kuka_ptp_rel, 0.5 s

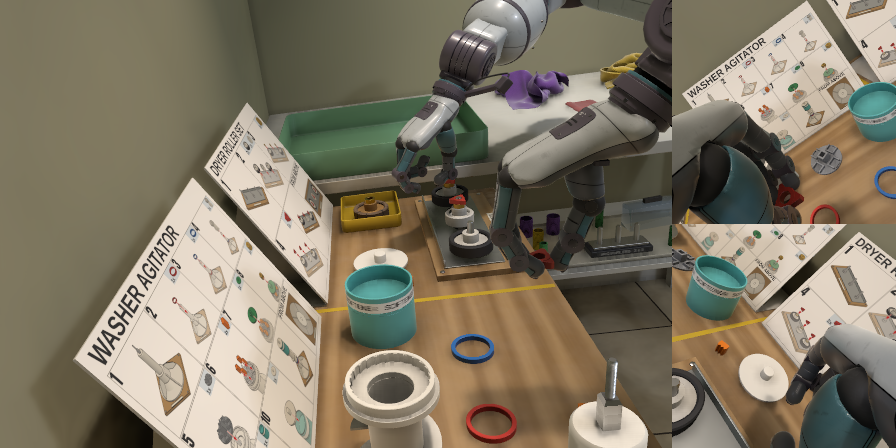R joints 14 102 16 124 73 -43 36, 652 -392 78, 4 1 -100, 97 23 4, 18, tips 24 32 133, 25 85 135, 9 54 93. L joints 130 51 -80 123 64 -76 57, 710 93 185, 7 -2 -100, -95 30 -7, 11, tips 22 -40 153, 35 -75 155, 9 -67 154. Torso joints 280. Camera 1015 590 502, -17 -90 -41, -96 24 -13

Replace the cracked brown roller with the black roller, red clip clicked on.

R: PTP_REL {A1 6.26, A2 -8.02, A3 -2.99, A4 -10.25, A5 1.38, A6 -4.96, A7 -7.80}
R: GRIP(17.6)
L: GRIP(0.0)
